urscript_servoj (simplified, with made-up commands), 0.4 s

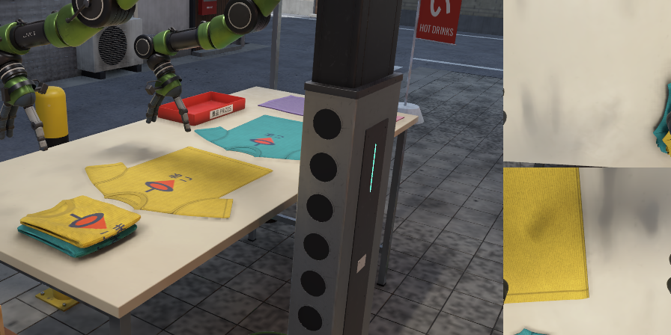R joints -8 29 46 6 -116 9, 548 -146 102, 0 0 -100, 100 0 0, 126, tips 0 -75 146, 12 74 147, -12 74 147. L joints 10 41 36 -7 -116 -11, 600 325 151, 0 0 -100, -100 0 0, 126, tips 0 75 145, 12 -74 147, -12 -74 147. Torso joints 812. Base. Camera -601 1137 603, 51 -78 -35, -83 -56 4
right: servoj([-0.1381, 0.5145, 0.8114, 0.0975, -2.0165, 0.1484])
right: rq_move(0)
right: set_thumb([0.000, -0.075, 0.146])
right: set_index([0.012, 0.074, 0.147])
right: set_middle([-0.012, 0.074, 0.147])
left: servoj([0.1746, 0.7095, 0.6237, -0.1234, -2.0210, -0.1879])
left: rq_move(0)
left: set_thumb([0.000, 0.075, 0.145])
left: set_index([0.012, -0.074, 0.147])
left: set_middle([-0.012, -0.074, 0.147])
set_torso([0.812])
set_base([0.000, 0.000, 0.0000])

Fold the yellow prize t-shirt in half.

right: servoj([-0.1381, 0.5138, 0.8129, 0.0975, -2.0172, 0.1487])
left: servoj([0.1957, 0.5951, 0.8123, -0.0455, -2.0036, -0.0235])
